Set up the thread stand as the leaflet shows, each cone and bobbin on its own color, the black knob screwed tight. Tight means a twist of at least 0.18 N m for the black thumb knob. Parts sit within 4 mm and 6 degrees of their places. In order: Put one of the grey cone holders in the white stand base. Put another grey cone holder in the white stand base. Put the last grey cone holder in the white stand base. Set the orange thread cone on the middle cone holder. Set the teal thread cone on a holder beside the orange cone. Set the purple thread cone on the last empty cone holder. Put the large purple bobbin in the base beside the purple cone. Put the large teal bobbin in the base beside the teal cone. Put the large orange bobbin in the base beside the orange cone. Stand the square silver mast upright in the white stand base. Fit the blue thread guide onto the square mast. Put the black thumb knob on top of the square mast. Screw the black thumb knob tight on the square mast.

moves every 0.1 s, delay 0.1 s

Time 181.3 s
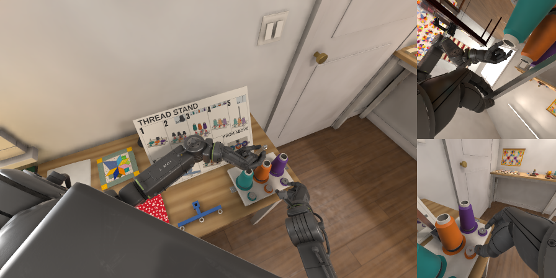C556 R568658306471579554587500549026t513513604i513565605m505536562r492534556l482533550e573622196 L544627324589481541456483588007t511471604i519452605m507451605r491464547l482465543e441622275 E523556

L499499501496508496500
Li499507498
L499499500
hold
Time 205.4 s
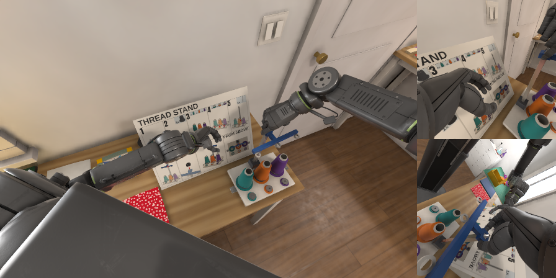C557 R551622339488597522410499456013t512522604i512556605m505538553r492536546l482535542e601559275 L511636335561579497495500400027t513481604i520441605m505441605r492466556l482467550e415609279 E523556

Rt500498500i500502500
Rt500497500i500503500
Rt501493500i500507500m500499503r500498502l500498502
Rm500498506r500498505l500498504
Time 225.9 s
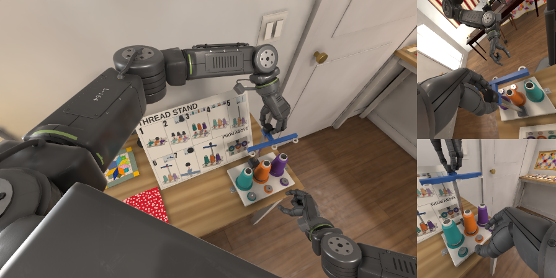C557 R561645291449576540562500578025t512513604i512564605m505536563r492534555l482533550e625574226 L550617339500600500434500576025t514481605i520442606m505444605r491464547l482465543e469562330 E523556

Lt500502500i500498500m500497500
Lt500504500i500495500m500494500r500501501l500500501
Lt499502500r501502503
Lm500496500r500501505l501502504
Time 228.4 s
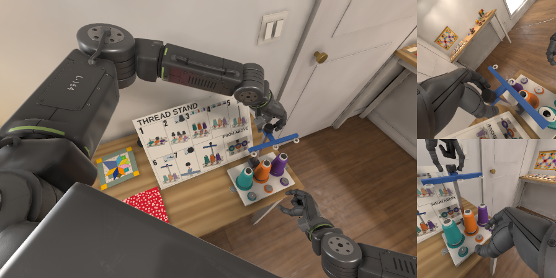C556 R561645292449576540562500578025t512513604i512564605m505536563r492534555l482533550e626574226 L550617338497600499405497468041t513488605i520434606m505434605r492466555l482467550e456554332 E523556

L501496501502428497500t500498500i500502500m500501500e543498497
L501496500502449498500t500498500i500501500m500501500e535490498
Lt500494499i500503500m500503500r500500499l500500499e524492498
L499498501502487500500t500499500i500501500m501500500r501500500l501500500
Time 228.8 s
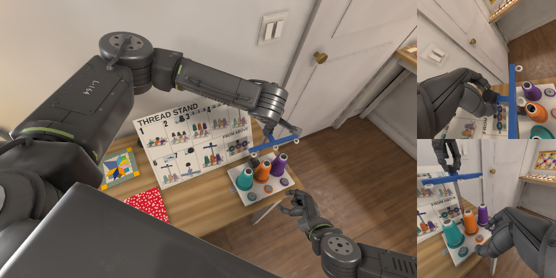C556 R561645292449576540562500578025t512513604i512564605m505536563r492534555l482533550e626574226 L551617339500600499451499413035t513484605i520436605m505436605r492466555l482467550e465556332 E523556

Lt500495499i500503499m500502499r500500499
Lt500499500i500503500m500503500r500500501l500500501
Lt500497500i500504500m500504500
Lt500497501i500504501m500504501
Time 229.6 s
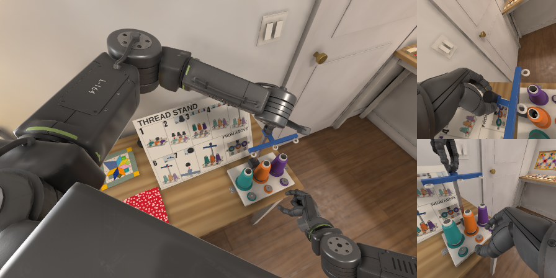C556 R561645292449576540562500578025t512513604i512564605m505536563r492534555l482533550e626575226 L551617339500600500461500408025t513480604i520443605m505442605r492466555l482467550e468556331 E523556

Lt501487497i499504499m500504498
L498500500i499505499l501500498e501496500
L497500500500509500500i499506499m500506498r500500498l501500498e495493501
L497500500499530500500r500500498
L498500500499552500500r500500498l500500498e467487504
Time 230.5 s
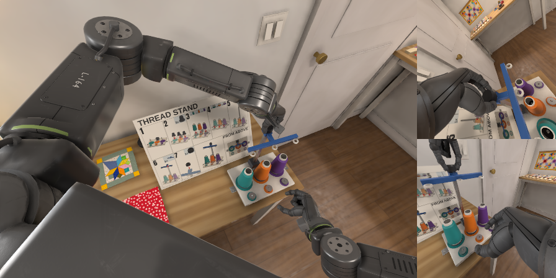C556 R561645292449576540562500578025t512513604i512564605m505536563r492534555l482533550e626574226 L550617339498600499416497446023t514478604i519442605m505442605r492467551l482467546e459550333 E523556

L501499503500565497500t499490498r500499498l500499498
L501499502500566497500
L500499500499571497500
L500499498498575498500e544529494
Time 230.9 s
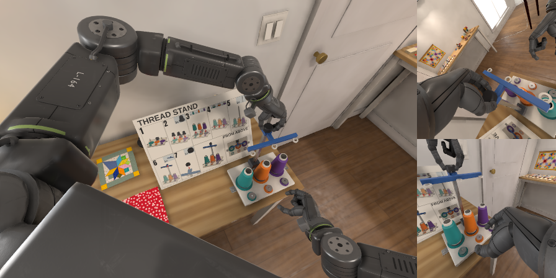C556 R561645292449576540562500578025t512513604i512564605m505536563r492534555l482533550e626574226 L550617340497600501401497512023t514478604i519443605m505442605r492466549l482467544e458552333 E523556

L500499497497566497500t499494499i500503500m500502500
L500498497497546497500t500500499i500501500m500501500
Lt500501500i500499500m500499500
Lt500502500i500498500m500498500
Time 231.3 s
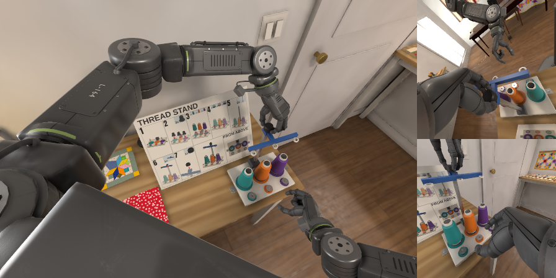C556 R561645292449576540562500578025t512513604i512564605m505536563r492534555l482533550e626574226 L550617340499600501431499572024t514479604i520442606m505442605r492466548l482466543e469560331 E523556

L498499498t499502500i500497500m500497500
Lt500502500i500497500m500497500
Lt500503500i500497500m500497500r500500501l500500501
Lt499503500r500500503l500501502
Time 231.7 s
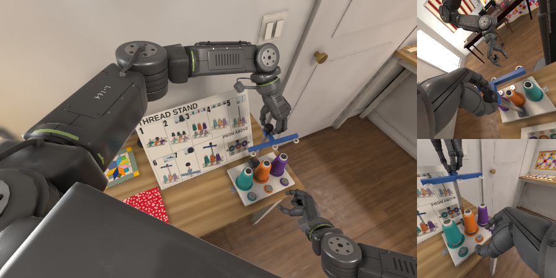C557 R561645291449576540562500578025t512513604i512564605m505536563r492534555l482533550e626574226 L550616339500600500437500578029t514482604i520439606m505439605r492466548l482466543e471560330 E523556

Li500498500l500501504
Lr499499504
Lr500500504
Lr500501504l500500501
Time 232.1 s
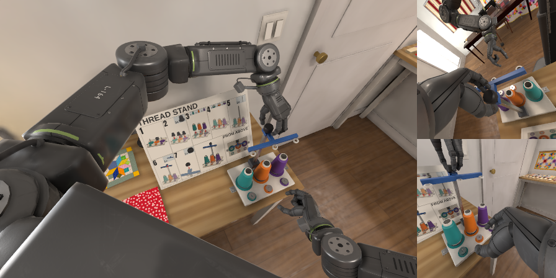C557 R561645291449576540562500578025t512513604i512564605m505536563r492534555l482533550e626574226 L550617339500600500437500578034t513484604i520437606m505437605r492465552l482467547e471560330 E523556

Ll500500501
Ll500500501
Ll500500501
Ll500500502
hold
L499500499501488500500t500503500i500497500m500497500
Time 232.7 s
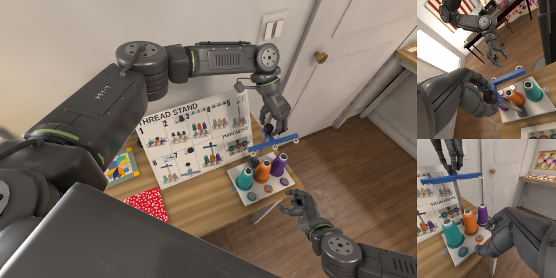C557 R561645291449576540562500578025t512513604i512564605m505536563r492534555l482533550e626574226 L550617339500600500437500578035t513484604i520437606m505437605r492467555l482467550e471560330 E523556

L499500500501466501500e474489505
L498500500501445501500m500497500
L498499499500433500500
Re500500501 L498498498500431498500e473454504
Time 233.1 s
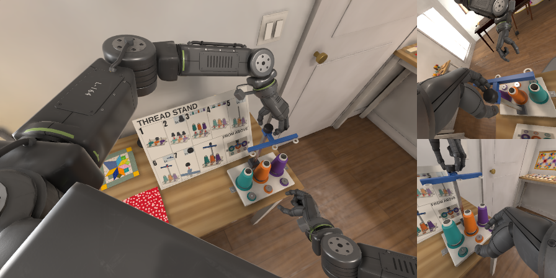C557 R561645291449576540562500578025t512513604i512564605m505536563r492534555l482533550e626574226 L550617340497600502410497544040t513487604i520434606m505434605r492467555l482467550e462556332 E523556

L499498496499435497500e487452501
L499498495499440497500e493469500
L499498495498439498500e498495500
L500498497499434498500
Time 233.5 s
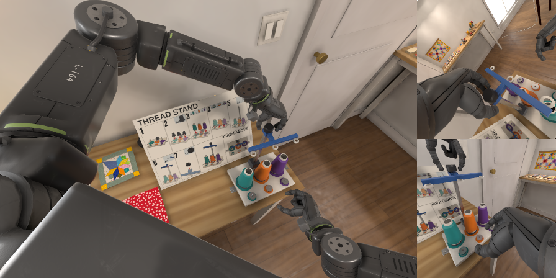C556 R561645292449576540562500578025t512513604i512564605m505536563r492534555l482533550e626574226 L550617339497600500401497488041t513487604i520434606m505434605r492467555l482467550e459545332 E523556

L501497500501427498500t500499500i500501500
L501496502503422497500t500494500i500503500m500503500l501500499e532516498
L501496502503432497500t500497500m500502500l501500500e538509496
L501497501503454498500m500501500
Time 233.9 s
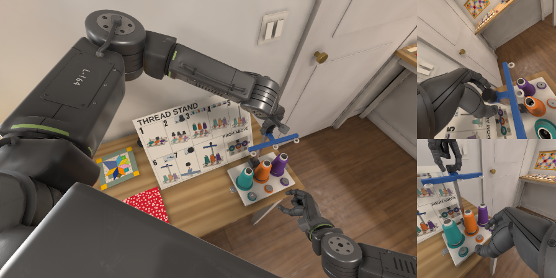C557 R561644291449576540562500578025t512513604i512564605m505536563r492534555l482533550e626574226 L550617339499600498442498419035t513484604i520436606m505436605r492467555l482467550e465549332 E523556

L500497500502475499500t500494499i500504499m500503499r500499499l500500499
L499499500t500499500i500502500m500501500r500499500l500500501
L498499500t500495499i500504499m500503499r500500499l500500499
Lt500498500i500504500m500503500r500500501l500500501
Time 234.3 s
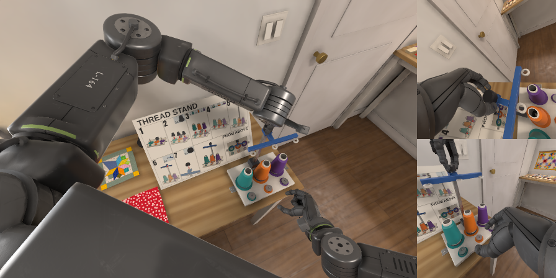C556 R561645292449576540562500578025t512513604i512564605m505536563r492534555l482533550e625574226 L550617339500600500460500408030t513481604i520439605m505437605r492466555l482467550e468550332 E523556

Lt500497500i500505500m500504500
hold
Lt500503501i500499500m500504501
Lm500504501
Lm500505500
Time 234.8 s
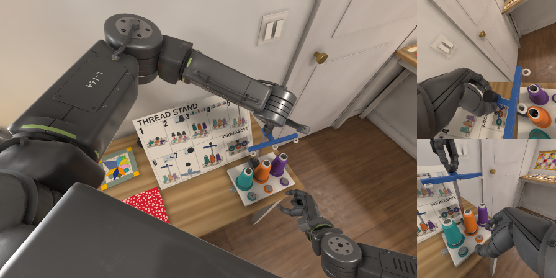C556 R561645292449576540562500578025t512513604i512564605m505536563r492534555l482533550e626574226 L550617339500600500461500408027t513481605i520442605m505442605r492466556l482467550e469550332 E523556

Lt500496499i500502499m500501499
Lt500491498i500505499m500501498r500500499l500500499
Lm500500499r500500497l501500498
L499500499500513500500t500495499i500502500m500502499
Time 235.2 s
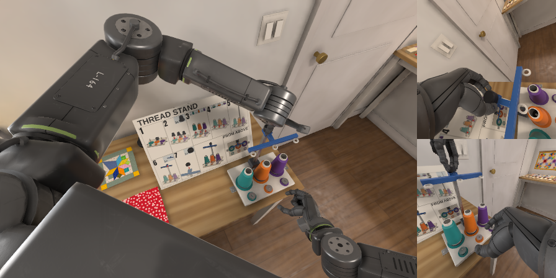C556 R561645292449576540562500578025t512513604i512564605m505536563r492534555l482533550e626574226 L550617339500600500461500408025t513481604i520443605m505443605r492466555l482467550e469550331 E523556

L499500499500534500500t500495499i499503500m500504499l501500498e479494502
L498500499500556500500t500494499r500500498l500500498
L497500499499570500500t500492499i499504499r500500498l500500498
L497500499499573499500t500491498i500505499m500504499r500500498l500500498e479477500
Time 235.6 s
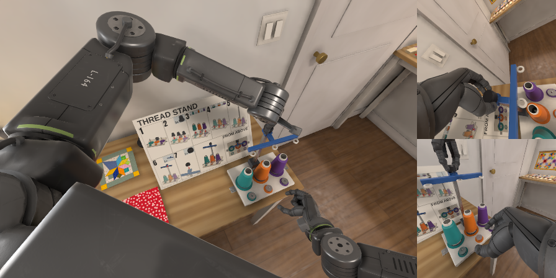C556 R561645292449576540562500578025t512513604i512564605m505536563r492534555l482533550e625574226 L550617339499600499439499421024t514480604i520443605m505443605r492466553l483467548e464549332 E523556

L498499500500568498500t499490498m500505499r500500498l500500498
L500498502500561497500t499490498i500505499r500500498
L501498503501558497500r500500498l500499498e499520501
L501498503500561498500r499499498
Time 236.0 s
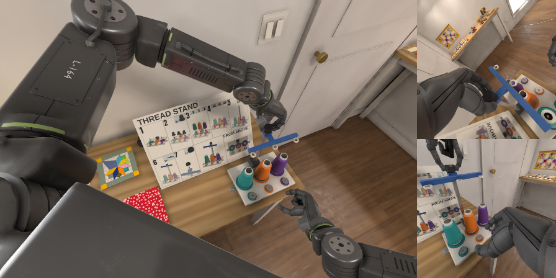C556 R561644292449576540562500578025t512513604i512564605m505536563r492534555l482533550e626574226 L550616339497600499402497482023t514479604i520443605m505443605r492466550l482467545e459542332 E523556

L500498501499566498500
L500498499498572498500e536542495
L500498497497568497500t499494499i499503499m500503499
L500498496498549497500t500499500i500501500m500501500
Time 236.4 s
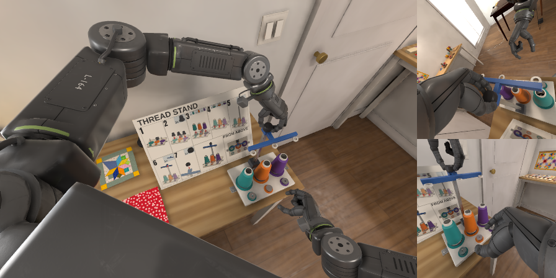C557 R561645292449576540562500578025t512513604i512564605m505536563r492534555l482533550e626574226 L550617340497600501411497544023t514480604i520443605m505443605r491465548l482466544e463554332 E523556

Lt500501500i500499500m500499500r501500500
L499498497499512499500t500501500i500498500m500498500
Lt499502500i500498500m500497500
Lt499502500i500497500m500497500
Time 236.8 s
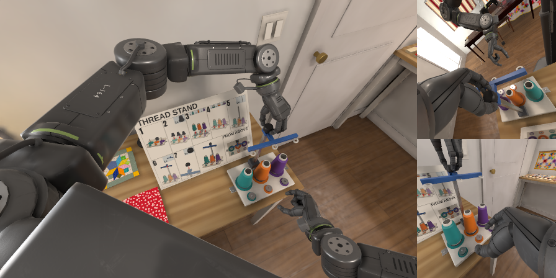C557 R561645291449576540562500578025t512513604i512564605m505536563r492534555l482533550e625574226 L550617339500600500436500577026t514481605i520442605m505442605r492465548l482466544e470559330 E523556

L498500500t500503500i500497500m500497500
Lt500502500i500497500m500497500r500501502l500500501
Lt499502500r499501505l500501504
Lt499501500i500498500
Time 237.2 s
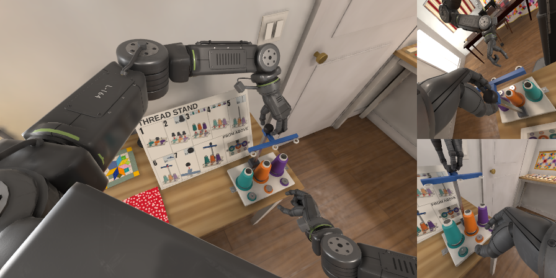C557 R561645291449576540562500578025t512513604i512564605m505536563r492534555l482533550e626574226 L550617339500600499438500578032t514484605i520439605m505438605r492466549l482466544e471560330 E523556

hold
Lr500500502
Lr500500502l500500501
Ll500500501
Ll500500501
Ll500500502
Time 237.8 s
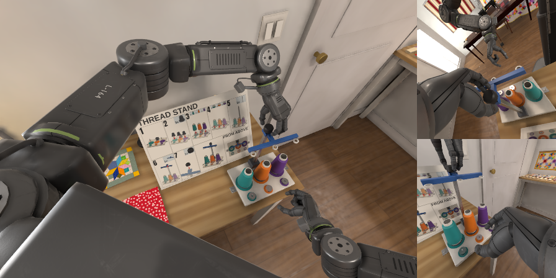C557 R561645291449576540562500578025t512513604i512564605m505536563r492534555l482533550e626574226 L550617339500600500437500578035t513485605i520437605m505437605r492467555l482467549e471560330 E523556

Lr500500501
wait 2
L499499499501494500500t500503500i500497500m500497500
L499499499501480500500e484492504
L499499499501465500500
L498499499500454499500
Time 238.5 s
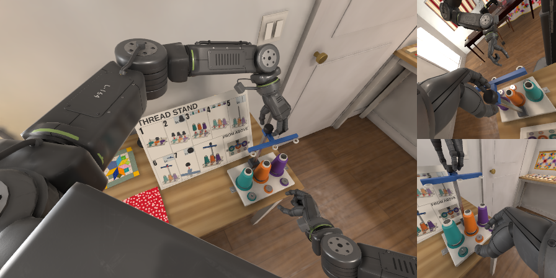C557 R561645291449576540562500578025t512513604i512564605m505536563r492534555l482533550e626574226 L550617339499600500430499572039t513487605i520434605m505435605r492467556l482467550e467558331 E523556

L498499499500448499500t500499500i500501500m500501500
Re500499501 L498499499500446499500t500494499i500503500m500503499r500500499l501500499e477466503
L499498498499452498500t500498500i500501500m500501500r500499500l501500500
L499498497499467498500t500498500m500501500
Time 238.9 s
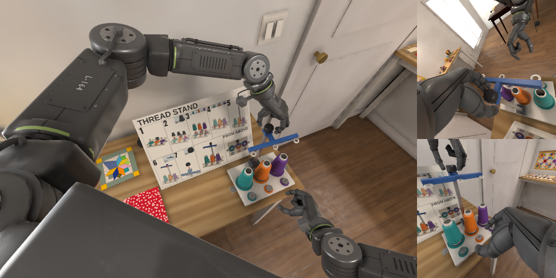C557 R561645291449576540562500578025t512513604i512564605m505536563r492534555l482533550e626574226 L550617340498600501406498533038t513486604i520435605m505435605r492467556l482467550e460552332 E523556

L499498497499482498500t500495500i500503500m500503500r500500499l500500499
L499499498t499500500i500501500m500501500r500501500l499500500
Lt500495500i500503500m500502500r500500499l500500499
Lt500498500i500503500m500503500r500500501l500500501
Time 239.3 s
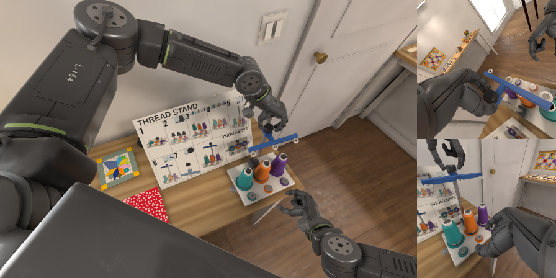C556 R561645292449576540562500578025t512513604i512564605m505536563r492534555l482533550e626574226 L550617339500600500400500505032t513482604i520437605m505438605r492467555l482467550e459545332 E523556

Lt500496500i500505500m500505500
Lt500496500i500505500m500505500
Lt500496500i500505500m500505500
Lt500501500i500499500m500505500
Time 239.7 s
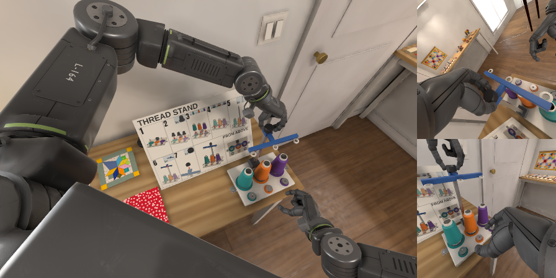C557 R561645291449576540562500578025t512513604i512564605m505536563r492534555l482533550e626574226 L550617339500600500400500505026t513480605i520441605m505442605r492466556l482467550e459545332 E523556

Lt500497499i499502499m500501499
Lt501491498i499503499m500502499r500500498l500500498
Lt501489497i499505499l501500498
Lt501491498i500504499r500500497
L499499499500505500500i500505499m500503499l501499498
L499499499500520500500m500504498r500500498l501500498
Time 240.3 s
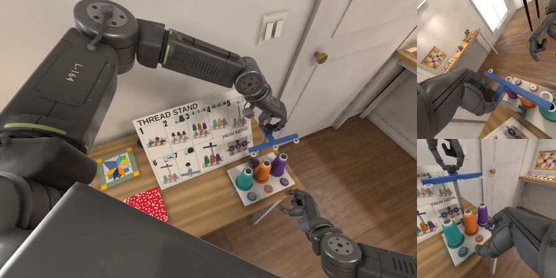C557 R561645291449576540562500578025t512513604i512564605m505536563r492534555l482533550e626574226 L550617339500600500400500505024t513478604i520441605m505443605r492466554l482467549e459545332 E523556

L499499499500535500500t500492498i499505499r500500498
L499499499500547500500t500491498m500504499r500500498l500500498e514535498
L499499499500552499500t499490498r500500498l500500498
L499499498499554499500t499489498i499506499m500504499r500500498
